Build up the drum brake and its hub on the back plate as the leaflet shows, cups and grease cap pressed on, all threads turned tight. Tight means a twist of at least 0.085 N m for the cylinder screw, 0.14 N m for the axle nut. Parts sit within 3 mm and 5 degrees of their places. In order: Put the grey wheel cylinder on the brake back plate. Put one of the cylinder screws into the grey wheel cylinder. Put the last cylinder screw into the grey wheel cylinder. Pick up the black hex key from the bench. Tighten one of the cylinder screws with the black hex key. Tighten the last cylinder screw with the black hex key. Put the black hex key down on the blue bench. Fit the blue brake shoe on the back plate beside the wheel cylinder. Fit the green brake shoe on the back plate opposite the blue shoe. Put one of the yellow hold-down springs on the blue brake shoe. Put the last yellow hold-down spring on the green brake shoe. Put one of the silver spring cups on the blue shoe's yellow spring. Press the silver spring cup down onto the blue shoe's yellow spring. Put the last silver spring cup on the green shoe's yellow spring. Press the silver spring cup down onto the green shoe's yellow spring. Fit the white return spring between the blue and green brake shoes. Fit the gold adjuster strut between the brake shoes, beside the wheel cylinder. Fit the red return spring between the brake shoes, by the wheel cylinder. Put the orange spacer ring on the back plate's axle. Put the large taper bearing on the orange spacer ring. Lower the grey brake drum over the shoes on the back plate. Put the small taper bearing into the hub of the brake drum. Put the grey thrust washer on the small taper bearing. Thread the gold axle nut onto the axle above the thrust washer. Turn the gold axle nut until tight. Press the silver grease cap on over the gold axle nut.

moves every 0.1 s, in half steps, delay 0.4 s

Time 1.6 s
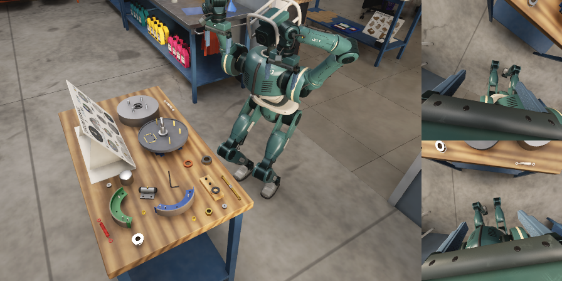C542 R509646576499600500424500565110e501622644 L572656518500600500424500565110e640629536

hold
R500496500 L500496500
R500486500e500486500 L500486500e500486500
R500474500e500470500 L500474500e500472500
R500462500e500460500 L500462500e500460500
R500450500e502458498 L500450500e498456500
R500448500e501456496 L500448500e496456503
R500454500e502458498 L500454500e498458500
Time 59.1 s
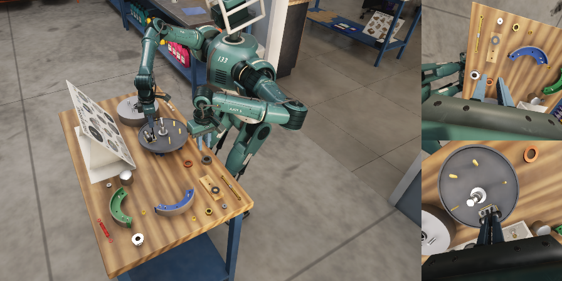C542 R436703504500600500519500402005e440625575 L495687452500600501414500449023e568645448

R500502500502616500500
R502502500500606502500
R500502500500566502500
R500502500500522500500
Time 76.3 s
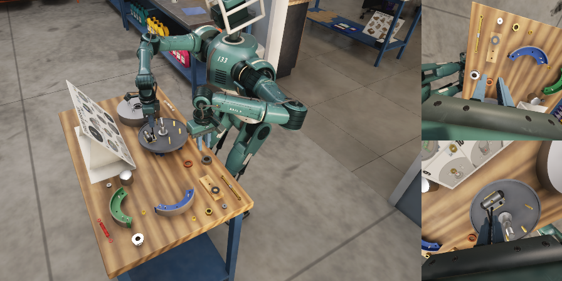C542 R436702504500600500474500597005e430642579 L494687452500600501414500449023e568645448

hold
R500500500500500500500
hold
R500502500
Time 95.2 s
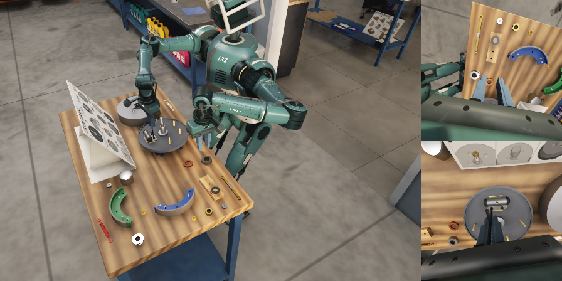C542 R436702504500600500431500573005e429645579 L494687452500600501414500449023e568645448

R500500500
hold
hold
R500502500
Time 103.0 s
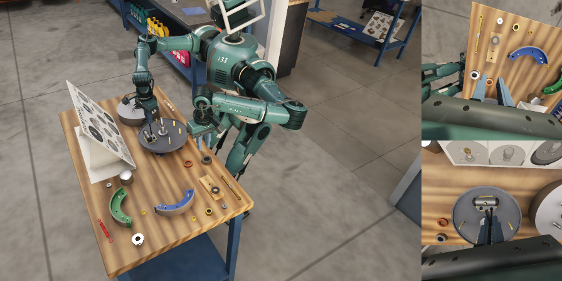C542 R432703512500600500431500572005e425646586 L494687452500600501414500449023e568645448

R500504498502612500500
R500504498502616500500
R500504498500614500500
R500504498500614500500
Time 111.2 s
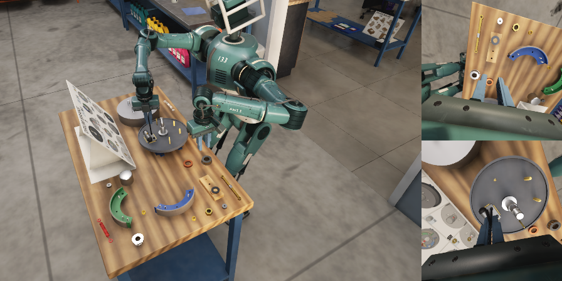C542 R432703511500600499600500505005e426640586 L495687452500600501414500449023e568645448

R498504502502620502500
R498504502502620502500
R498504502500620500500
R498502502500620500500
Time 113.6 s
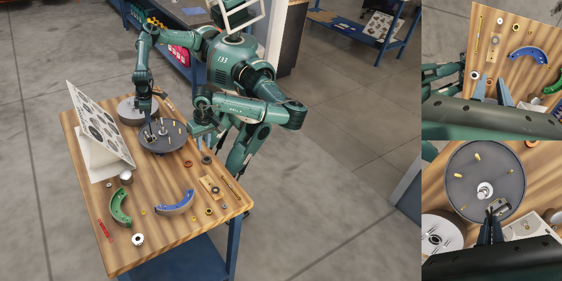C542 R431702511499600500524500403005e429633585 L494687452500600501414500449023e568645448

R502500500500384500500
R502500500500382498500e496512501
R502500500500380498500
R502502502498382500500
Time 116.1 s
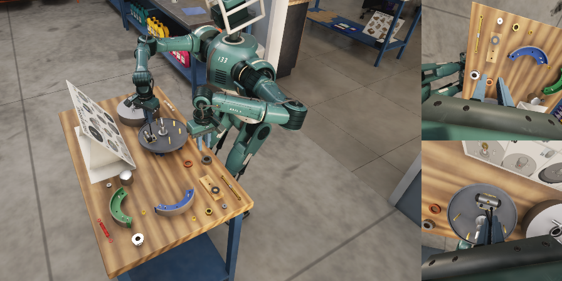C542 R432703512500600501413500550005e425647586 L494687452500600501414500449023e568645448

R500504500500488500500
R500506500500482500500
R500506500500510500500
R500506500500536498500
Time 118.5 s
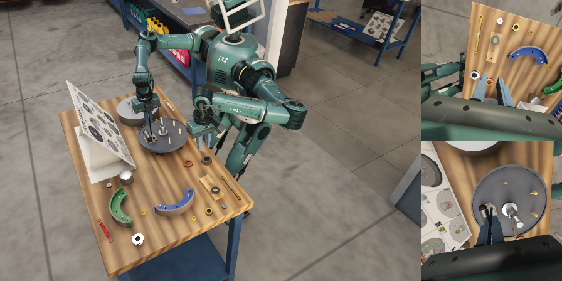C542 R432703511501600500593500538005e426642586 L494687452500600501414500449023e568645448

R498504500500620500500e508478497
R498504502500620502500
R498504502502620502500
R498504502502622500500
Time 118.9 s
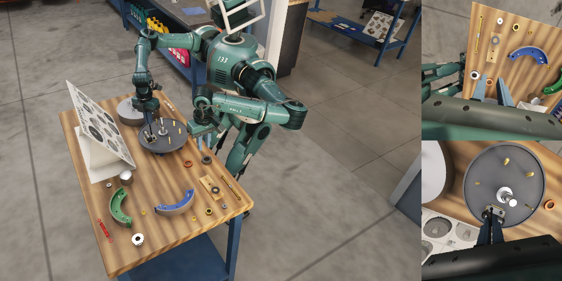C542 R432703511500600500588499452005e427640585 L495687452500600501414500449023e568645448

R498504502502620500500
R498502502502620500500
R500502502502622502500
R500502502502620502500
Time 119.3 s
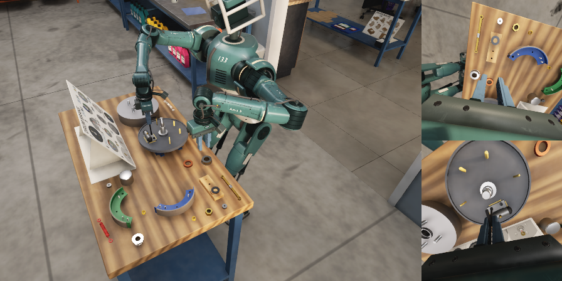C542 R431704511500600500518500402005e428635585 L495687452500600501414500449023e568645448

R500502502500610502500
R498502502500570500500
R498502500500526500500
hold
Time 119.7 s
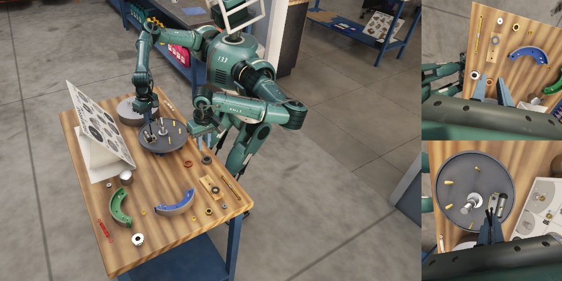C542 R432704511500600500435500424005e430631584 L494687452500600501414500449023e568645448

hold
R498496500500494502500
R498490500500484502500
R498488500500446502500
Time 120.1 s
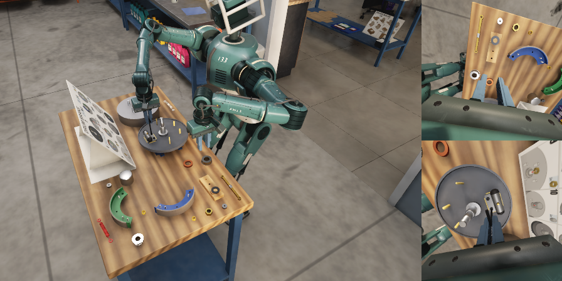C542 R432704512500600500409500458005e431629584 L494687452500600501414500449023e568645448

R498494498500406500500e496510501
R500500498500384500500
R500500498500380500500
R502500498500380500500
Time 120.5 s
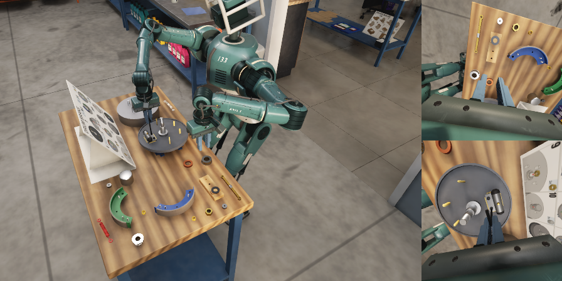C542 R431702512500600500414500450005e431629584 L494687452500600501414500449023e568645448

R502502498500382500500
R500500498498382500500
R500500498498382500500
R502500498500382500500
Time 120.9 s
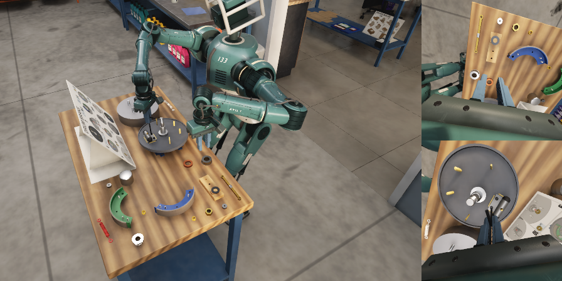C542 R431702511500600500481500402005e430632585 L494687452500600501414500449023e568646448

R504500497500382500500
R502500500500382500500
R500500500500380500500e496510503
R502500500500382498500
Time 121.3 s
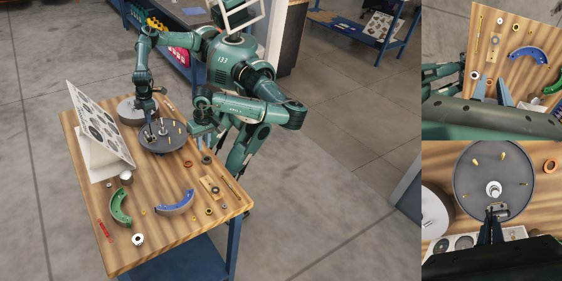C542 R431702511499600500563500423005e428636585 L494687452500600501414500449023e568646448

R504500499500380500500
R502500502498380500500
R502500502500380500500
R500502502500382500500
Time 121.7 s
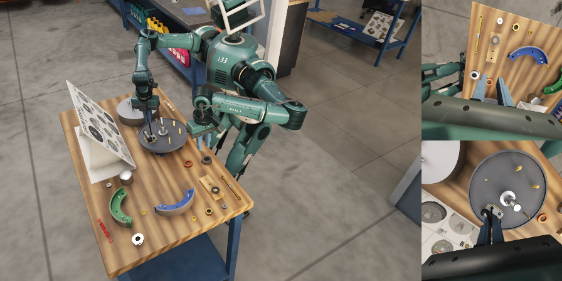C542 R432702511500600500600500499005e427640585 L494687452500600501414500449023e568646448

R502500502500382500500
R500500502500382500500
R500500502500384500500e498504502
R498500502500382500500
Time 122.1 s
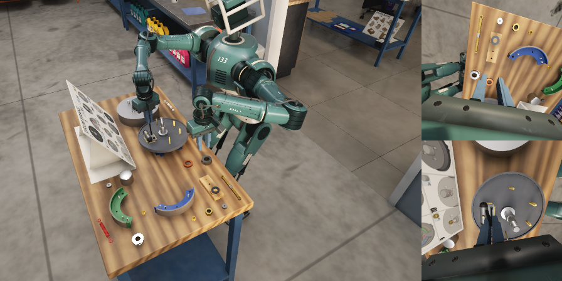C542 R432702511500600500564500577005e426643586 L494687452500600501414500449023e568646448

R498500502500382500500
R498500502500384498500
R498500500500390500500
R500500500500430500500
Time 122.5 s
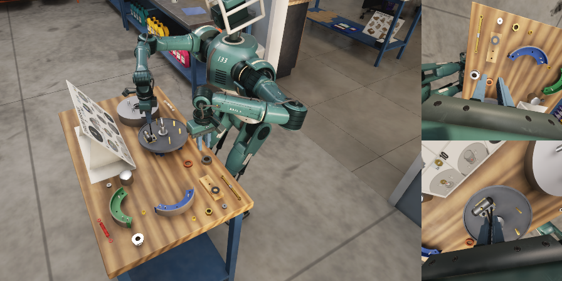C542 R432702511500600500481500598005e425645586 L494687452500600501414500449023e568646448

R502500500500474500500
hold
hold
R498502500
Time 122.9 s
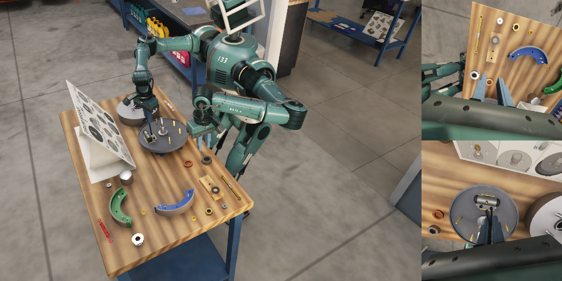C542 R432702512500600500416500554005e424647586 L494687452500600501414500449023e568645448

R498504500
R500506500
R500506500
R500508500
R498508500
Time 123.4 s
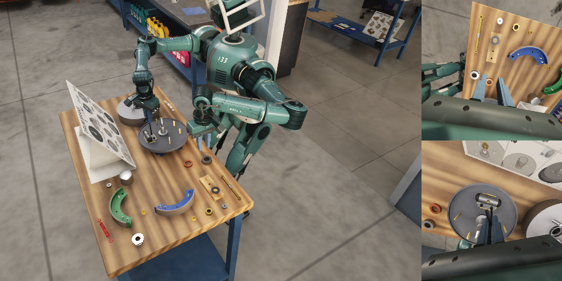C542 R432702512500600500413500550005e424648586 L494687452500600501414500449023e568645448

hold
hold
R498510500500488500500
R498510500500482500500
R500510500500508500500
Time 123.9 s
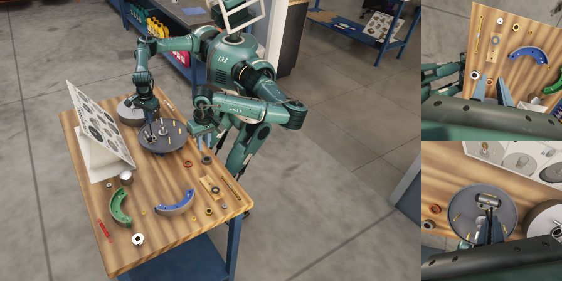C542 R432703512500600500414500550005e424648586 L495687452500600501414500449023e568645448

R500510500500536502500
R500508500500520502500
R498506500500490500500
R498506500500484500500
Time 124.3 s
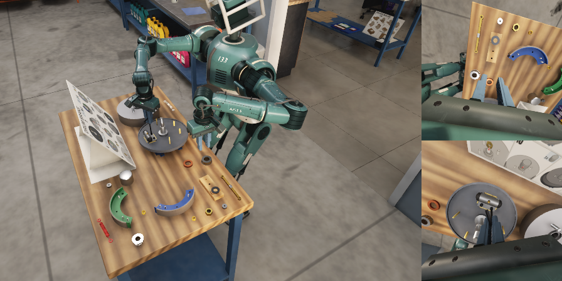C542 R432703512501600500411501545005e424648586 L495687452500600501414500449023e568645448

hold
hold
R500504500502548500500
R500504500502598500500e503488495
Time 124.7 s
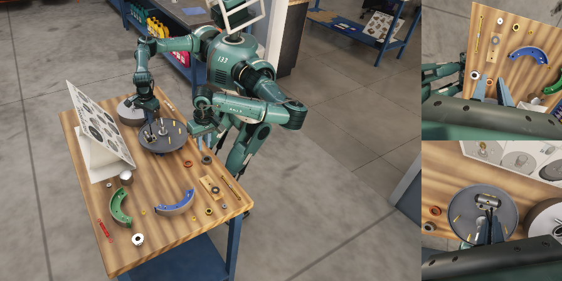C542 R432704512500600500414500551005e424648586 L495687452500600501414500449023e568645448

R502504500502618500500
R502504498500622500500
R500504498502622500500
R500504498502620500500
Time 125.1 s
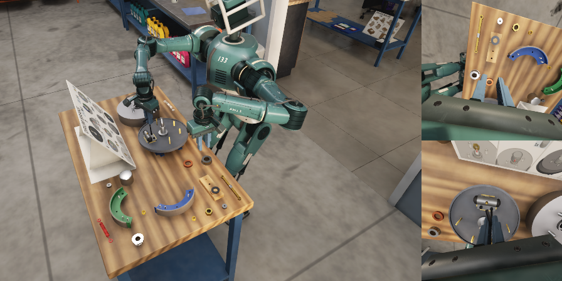C542 R432704512500600500427500569005e424648586 L494687452500600501414500449023e568645448

R500504498500620500500
R500504498500620500500
R498504498500622500500
R498504498502620500500e506484497
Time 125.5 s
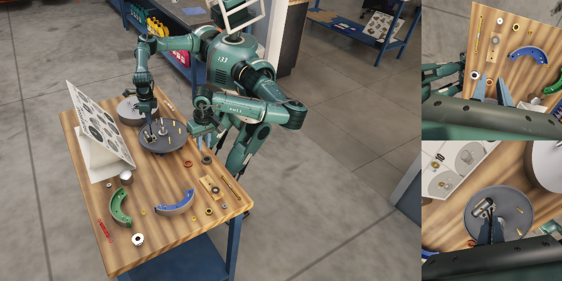C542 R432704511501600500508500600005e425646586 L494687452500600501414500449023e568645448

R498504498502618500500
R498504500500620502500
R498504500500620502500
R498504500502622500500
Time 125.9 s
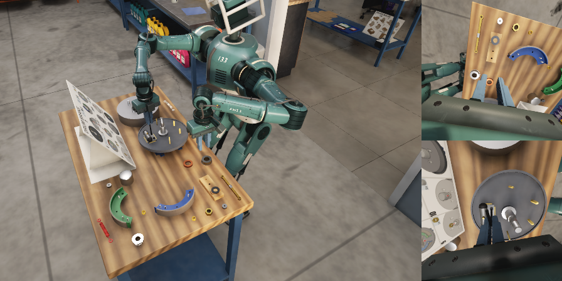C542 R432704511501600499583500556005e425644586 L495687452500600501414500449023e568645448

R498504500502622500500
R498504500502620502500
R498504500500620502500e508480497
R498504502500622500500
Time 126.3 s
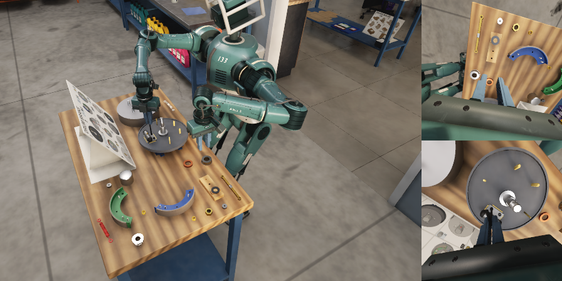C542 R432704511500600499596500472005e426641586 L495687452500600501414500449023e568646448

R498504502500620500500
R498502502502620500500
R498502502502622500500
R500502502502622502500
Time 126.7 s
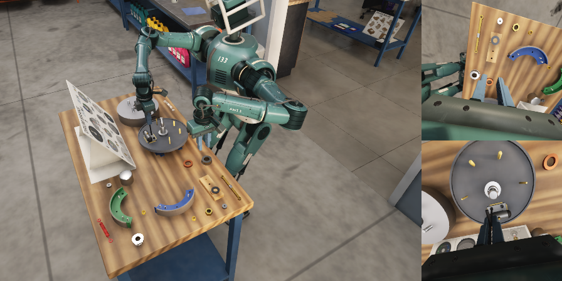C542 R432704511500600500539500408005e427638585 L495687452500600501414500449023e568645448

R500502502502618502500e515474493
R500502502502610502500
R498502500500570500500
R498502500500526500500
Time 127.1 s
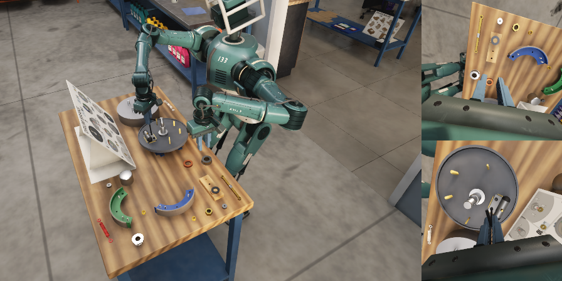C542 R431704511500600500453500412005e429634585 L495687452500600501414500449023e568645448

hold
hold
R498496500500496502500
R498490500500484502500
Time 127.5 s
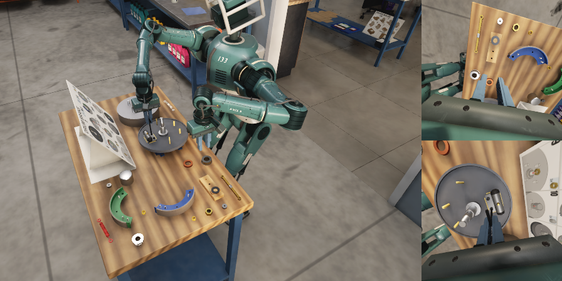C542 R432704512500600500409500458005e431630584 L495687452500600501414500449023e568646448

R498490500500444502500
R498494498500404500500
R500500498500386500500
R500500498500384500500
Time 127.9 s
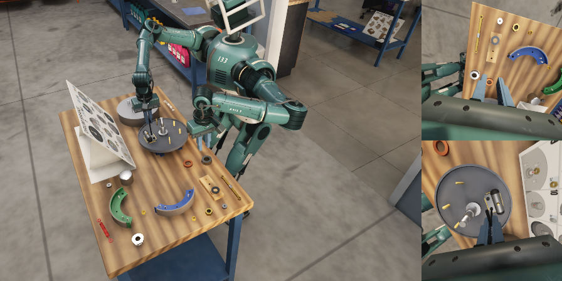C542 R432703512500600500410500456005e431630584 L494687452500600501414500449023e568646448

R502500498498382500500
R502500498498382500500
R500500498500382500500
R500500498500382500500
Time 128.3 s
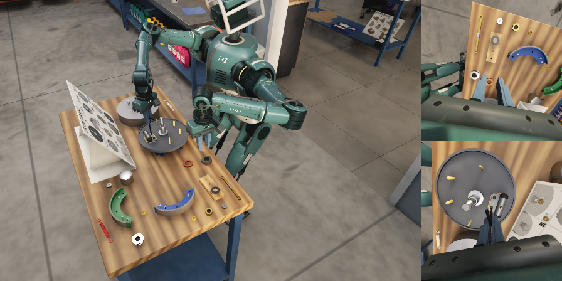C542 R431702512500600500459500409005e429632585 L494687452500600501414500449023e568646448

R502500498500382500500
R502500500500382500500e496510501
R502500498500382500500
R502500500498380498500
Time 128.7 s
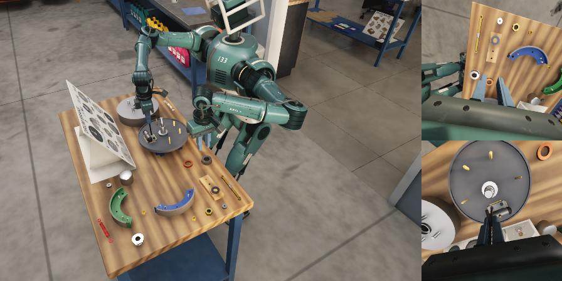C542 R431702511499600500545500411005e427637585 L494687452500600501414500449023e568646448

R502502500500382498500
R502500500500384500500
R504500499498380500500
R502500502498382500500
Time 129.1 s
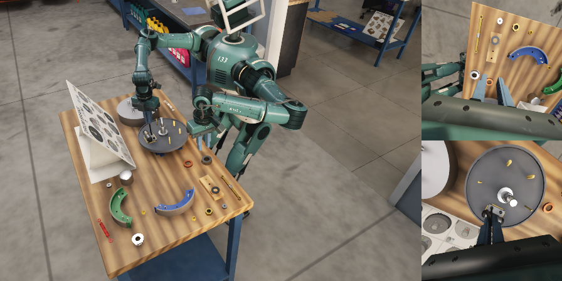C542 R432702511500600500597500478005e427640585 L494687452500600501414500449023e568645448

R500500502500380500500
R500500502500382500500
R500500502500382500500e499504504
R500500502500380500500
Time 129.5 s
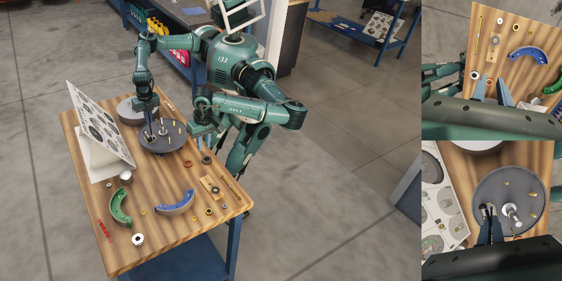C542 R432702511500600499579500561005e425643586 L494687452500600501414500449023e568645448

R500500502500380500500
R500500502500384500500
R498500502500382500500
R498500500500388500500
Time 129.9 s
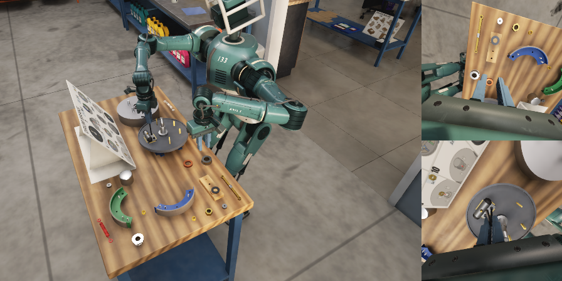C542 R432702511500600500503500600005e425645586 L494687452500600501414500449023e568645448

R498500500500430500500
hold
hold
hold
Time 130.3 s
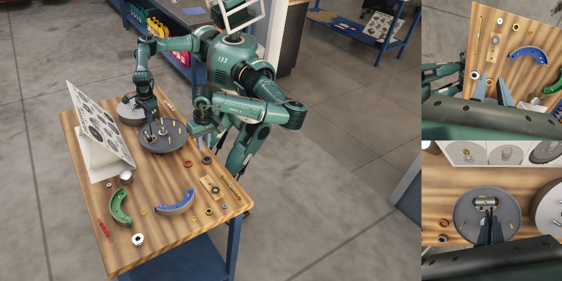C542 R432702512500600500425500567005e425647586 L494687452500600501414500449023e568645448

R502502500
R502504500
R502506500
R500506500
R500508500
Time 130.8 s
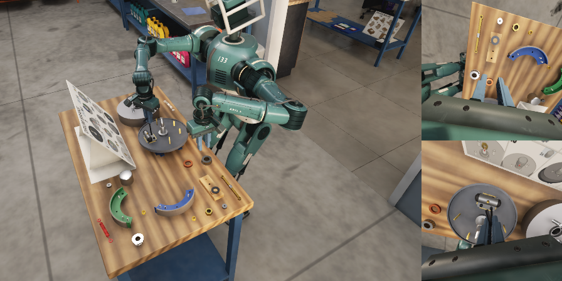C542 R432702512500600501414500550005e424648586 L494687452500600501414500449023e568645448

R500508502
hold
R500504500
hold
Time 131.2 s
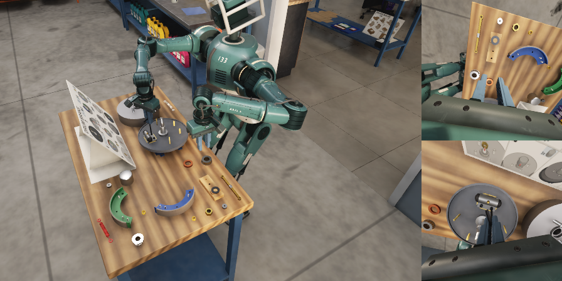C542 R432703512500600501414500550005e424648586 L494687452500600501414500449023e568645448

hold
R500504500500546498500
R500504500500594500500
R500504500500614500500e502488498
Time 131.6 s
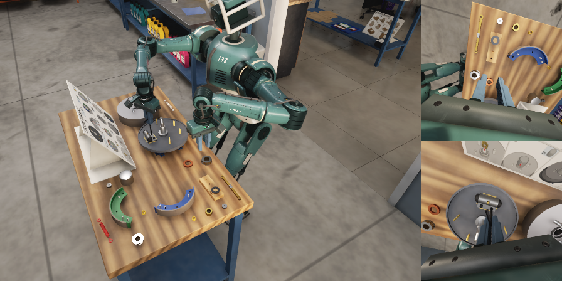C542 R432704512500600500414500550005e424649586 L494687452500600501414500449023e568645448

R500504498502618500500
R500504498502616500500
R500504498500616500500
R500504498500616500500
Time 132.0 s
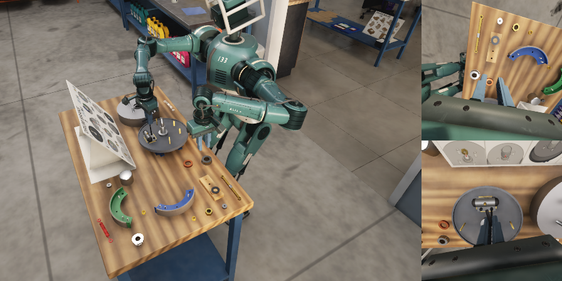C542 R432704511500600500443500582005e424649586 L494687452500600501414500449023e568645448

R500504498500618500500
R500504498500618500500
R498504498500616500500
R498504498500618500500e504484499
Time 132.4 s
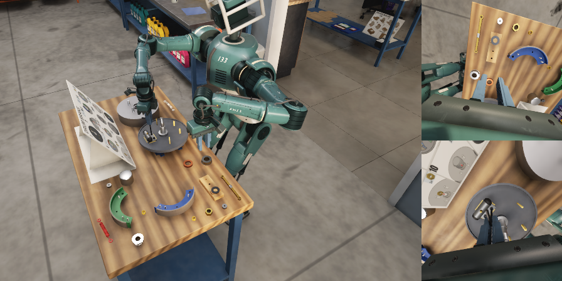C542 R432704511500600500525500597005e425646586 L495687452500600501414500449023e568645448

R498504498502618500500
R498504498502618500500
R498504500500618500500
R498504500500616500500
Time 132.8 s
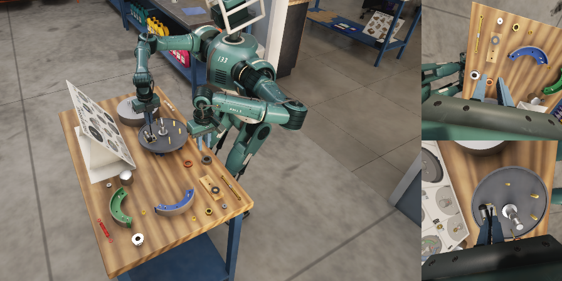C542 R432704511500600499590500544005e425645586 L495687452500600501414500449023e568645448

R498504500500616500500
R498504500502616500500
R498504500502616502500e508480499
R498504500500616502500
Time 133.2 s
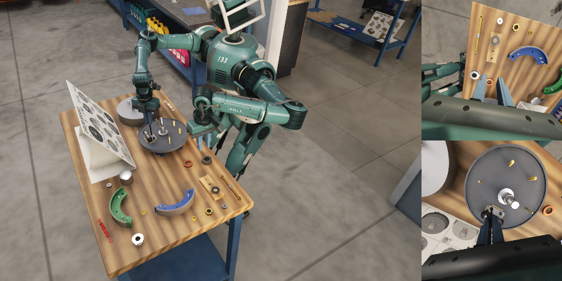C542 R432704511500600499592500460005e426642585 L495687452500600501414500449023e568645448

R498502502500608502500
R498502500500568500500
R498502500500526500500
hold
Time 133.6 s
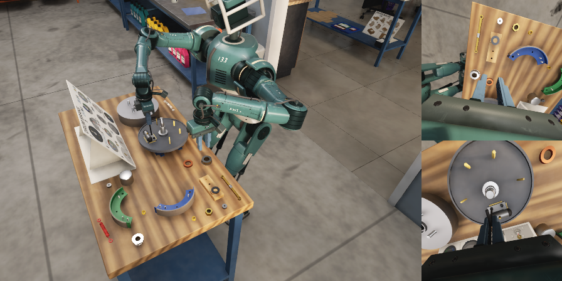C542 R431704511500600500530500405005e427638585 L494687452500600501414500449023e568645448

hold
R498496500500496500500
R498490500500486500500
R500490498500448500500
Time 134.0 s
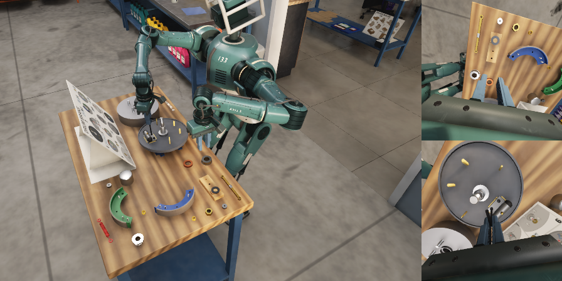C542 R431704511500600500489500401005e428636585 L494687452500600501414500449023e568645448

R500494498500408502500
R502500498500388500500
R502500498500384500500
R502500498498384500500
